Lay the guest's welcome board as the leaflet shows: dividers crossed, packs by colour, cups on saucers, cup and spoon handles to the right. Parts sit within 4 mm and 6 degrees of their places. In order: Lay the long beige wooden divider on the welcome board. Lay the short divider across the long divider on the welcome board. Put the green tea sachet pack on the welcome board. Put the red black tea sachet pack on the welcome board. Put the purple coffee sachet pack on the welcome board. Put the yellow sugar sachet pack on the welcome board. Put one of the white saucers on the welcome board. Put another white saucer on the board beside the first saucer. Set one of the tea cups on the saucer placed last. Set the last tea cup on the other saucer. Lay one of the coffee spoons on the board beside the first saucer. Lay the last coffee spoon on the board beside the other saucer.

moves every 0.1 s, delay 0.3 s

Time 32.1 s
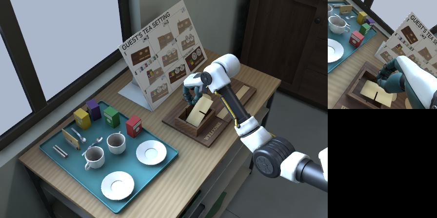C547 R519733477501600499418501557000t515543624i524553625m506552625r490541560l478540555e576717403

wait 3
R501499499
R501499500
hold
R500498499
hold
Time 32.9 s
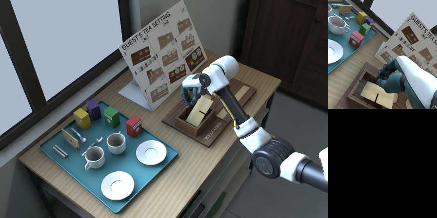C547 R518734477500600500418500557000t515543624i524553625m506552625r490541560l478540555e576717403

hold
R500495498
R500486498501500500500e501487499
R500475498e503474498
R500467498501500501500e504463498
R500468497e504461498
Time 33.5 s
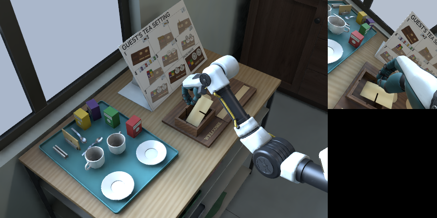C547 R518733478500600500418500557000t515543624i524553625m506552625r490541560l478540555e576717403

R500474498e504463498
R500477499e504464498
R500480499e504465498
R500480499e504464497
R500486499500500499500e504467497
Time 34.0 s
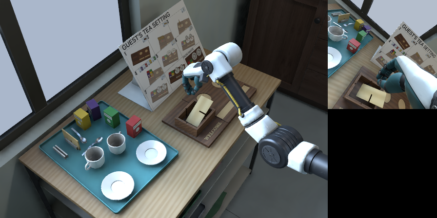C547 R518719477499600501418499557000t515543624i524553625m506552625r490541560l478540555e577702402

R500494499e503479499
hold
hold
R500498499
hold
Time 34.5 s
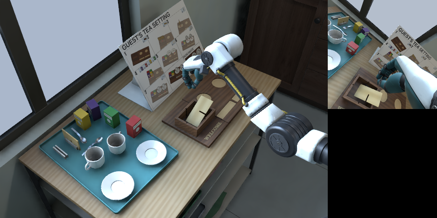C547 R518713478500600500418500557000t515543624i524553625m506552625r490541560l478540555e579687400

hold
B499497505
B497490519
B494480538
B492473550
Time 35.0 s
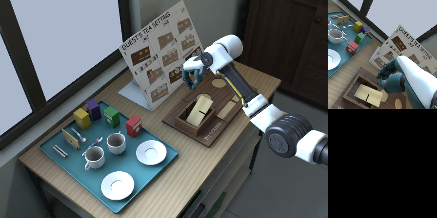C547 R518714477500600500418500557000t515543624i524553625m506552625r490541560l478540555e579688400

B491471553
B493476544
B496486527
R496499497500500500500 B498495511
B499498506
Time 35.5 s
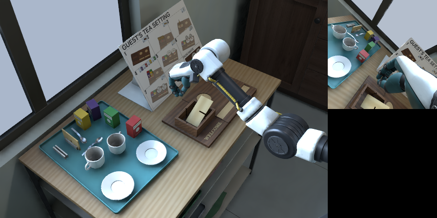C547 R505714467500600500410500543000t515543624i524553625m506552625r490541560l478540555e577688400

B498496509
B497494512
B496493514
B496493513
R500498498 B497494511
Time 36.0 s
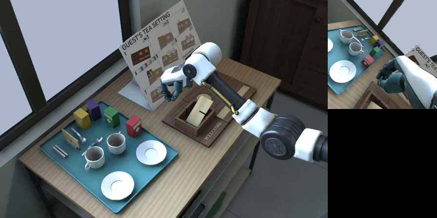C547 R500714463500600500408500539000t515543624i524553625m506552625r490541560l478540555e576688399

B498496507
hold
hold
hold
hold
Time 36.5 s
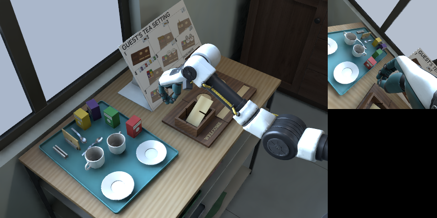C547 R499714460500600500407500536000t515543624i524553625m506552625r490541560l478540555e576688399

hold
hold
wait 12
R509495504499510505500t500502499i499501500m499500500
R518494509497520510500t500496500i500504500m500505500r500500502l501500502
R528501516493531515500t500489501i500509501m500510501r500501503l500500503
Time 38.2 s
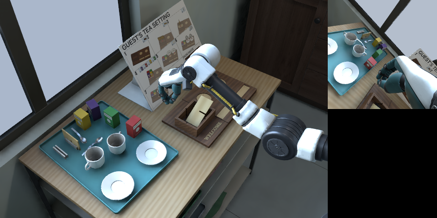C547 R499714460500600500407500536000t515543624i524553625m506552625r490541560l478540555e576688399

R532509519490537518500t500487501i500510501m500512501r500501503l500500503
R535516521486541519500r500500502
R536518522484541519500i500503500m500504500r500500502l500500502
R536518522481540518500r500499501
R535518522478539518500r500499501l501500501
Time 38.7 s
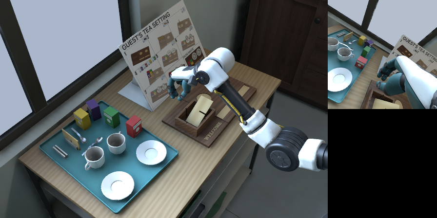C547 R508715467478597494431489572014t515533624i524563626m506562625r490542563l478540558e584707398

R535518521475537517500r500499501
R535519521472535516500
R535518522469534516500r500499501l500499500
R535518522467532515500
R535519522465530515500
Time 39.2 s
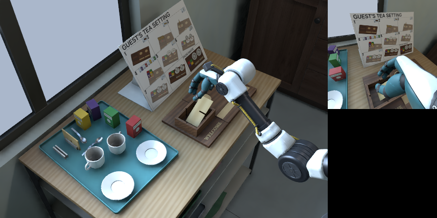C547 R524724478445582486490511599019t516530625i524564625m506564625r490541565l479540559e597717402

R535520521464527514500
R533522520463524513500
R531525519464520512500
R523525513473514509500
R514523507483508506500
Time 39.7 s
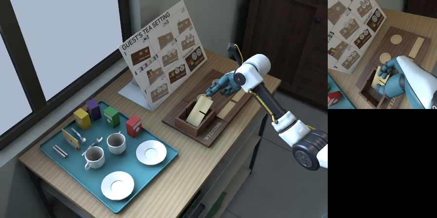C547 R539734489420556479526565572019t516530625i524564625m506564625r490540566l478539559e610715414

R505513501
R502504499
hold
hold
hold
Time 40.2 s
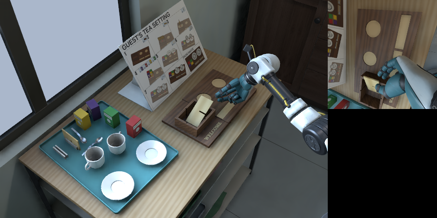C547 R546744495411540477528587540019t516530625i524564625m506564625r490540566l478539559e615710420

R494502498
R488506497499500500500
R482508495
R482507495
R485505495
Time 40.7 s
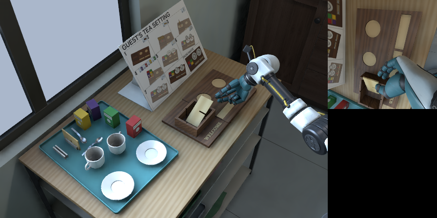C547 R544745495411540477528587540019t516530625i524564625m506564625r490540566l478539559e613710419

R489503496
hold
R498499497
hold
hold
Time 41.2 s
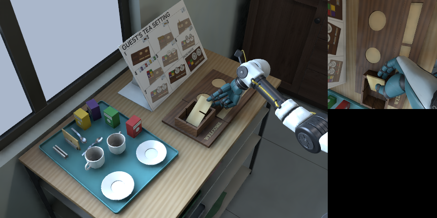C547 R538748493411540477529587540019t516530625i524564625m506564625r490540566l478539559e608707418

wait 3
R500497498
hold
hold
R500498498t499505500i500495500m500495500
hold
Rt500505500i500495500m500495500
Rt500505500i500494500m500495500
Rt500505500i500495500m500495500
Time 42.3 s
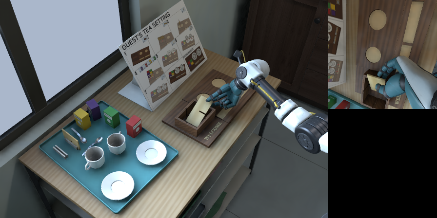C547 R538748493411540477529587540013t515533625i524561626m506561625r490540566l478539559e608707418

Rt500505500i500494500m500494500
Rt500505500i500494500m500493499
Rt500501500i500499500m500493499
Rt501506498i499497498m499496498
Rt501511496i498495497m499495497r500500497l501501498
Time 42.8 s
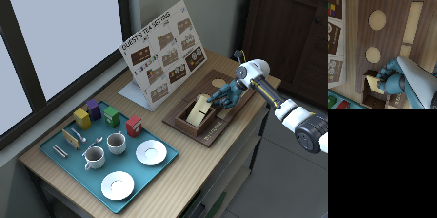C547 R538748493411540477529587540002t515538625i524555626m507557627r490540566l478539559e608707418

R499497496500500500500t502515494i498494496m499493495
R499498496r500500497l501501497
Ri498491497m499492496r500500497
Rt501509497i499493498m500495498r500500497l500500498
R500495498r500500497l500500498
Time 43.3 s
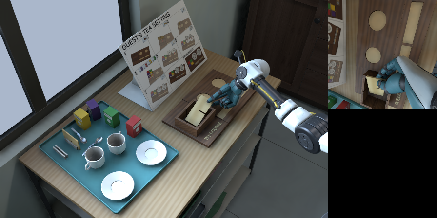C547 R538748493411540477529587540000t515540624i524554626m506555625r490540563l479540557e608707418

R500490498t501511497r500500497l500500498
R500485498t501510497l500501498
R501483499i499495498r500501497l500501498
R501486499t502510497m499495498l500501498
Rl500501498
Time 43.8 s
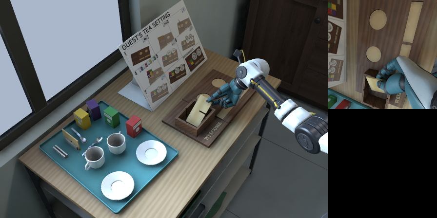C547 R537746493411540477529587540000t515540624i524553626m507555625r490540559l479540554e608707418

hold
Rr500501499
hold
R500496498
R500489498r499502499
R500480498501500500500
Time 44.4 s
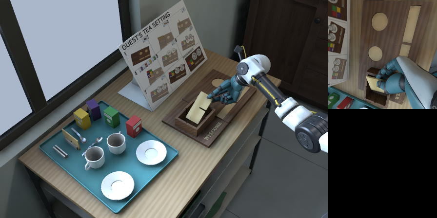C547 R538743493411540477529587540000t515540625i524553626m507555626r490541557l478542551e608707419

R499468496507499498500
R498462494514497496500
R494463489526493493500
R492468487536489490500t502512496i498494498
R490473485541486488500t502513495i498493497
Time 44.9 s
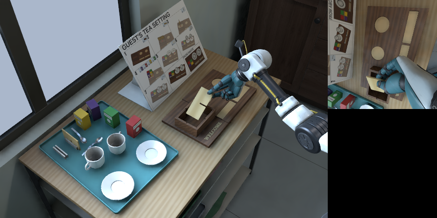C547 R537735492412542479530584545000t515540625i524553626m507555626r490543556l478542551e608707418

R490476485542485487500t502514495i498492497m499494497
R490482484541483485500
R490487484540482483500
R490492485538480481500
R490496485538479480500
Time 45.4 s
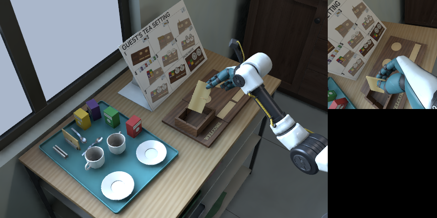C547 R534722487425566497524531592000t515540624i524553626m506555626r490543556l478542551e604720404

R490499485536478479500
R490501484534477478500
R490503485532477476500
R490505485531476474500
R490507485529476472500
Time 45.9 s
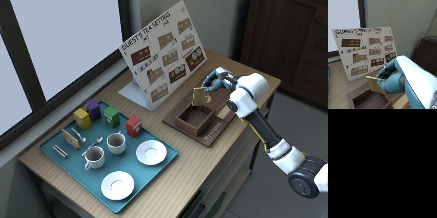C547 R531721481446581521489469594000t515540624i524553626m506555626r490543556l478542551e602729391

R490508485527476471500
R490509485525476469500
R490510485524475468500t502512496m500494498
R490511485522476466500t502510497i498494498m500496499
R490512485520477465500
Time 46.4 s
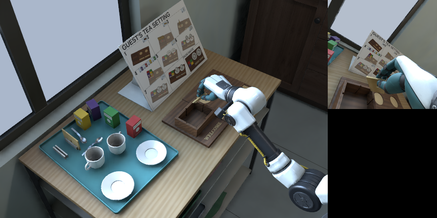C547 R527725476468584543443447562000t515540624i524553626m506555626r490543556l478542551e601732385

R491510486517479466500
R492508488514482469500m500495498
R495505491509488478500
R497502494505493487500
R499500497503496493500
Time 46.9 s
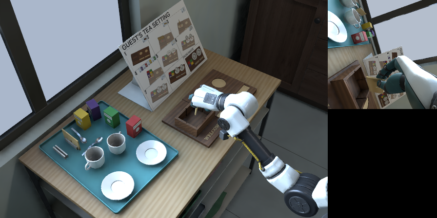C547 R524730470492576564405476517000t515540625i524554626m506556626r490543556l478542551e596730380

R500500497502497495500
hold
hold
hold
R499504497503498502500
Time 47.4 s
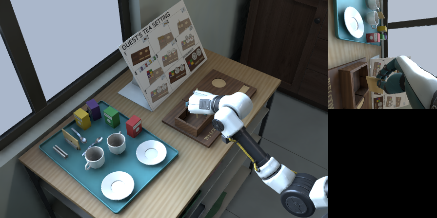C547 R523732468499571570400493506000t515540625i524553626m507555626r490543556l478542551e593728379

R499512496506497504500
R500519496505497504500
R501520498
R500521499
R500522499
R500519499501500500500
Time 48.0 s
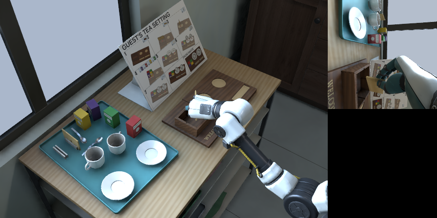C547 R523736467494568573401489502000t515540625i524553626m507555626r490543556l478542551e596731376

R501516499
R500510499
hold
R500498499
hold
